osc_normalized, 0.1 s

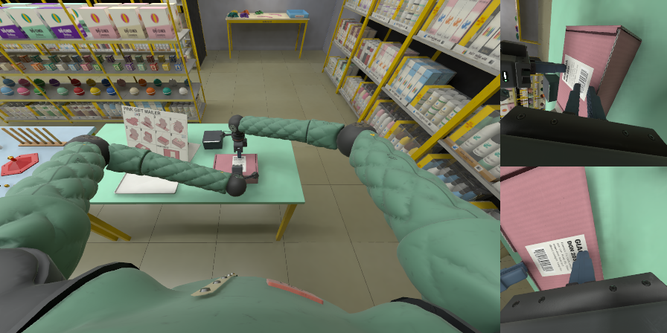R 789 139 93, -7 -1 -100, 99 12 -7, 0. L 668 125 103, 80 10 -59, -59 -7 -81, 14. Base. Head 6 50. Camera 141 11 793, 63 7 -77, 10 -99 0

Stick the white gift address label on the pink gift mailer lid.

[0.000, 0.000, 0.000, 0.000, 0.000, 0.000, 1.00, -0.091, -0.013, -0.056, 0.000, 0.000, 0.000, 0.75, 0.000, 0.000, 0.000, 0.000, 0.000]
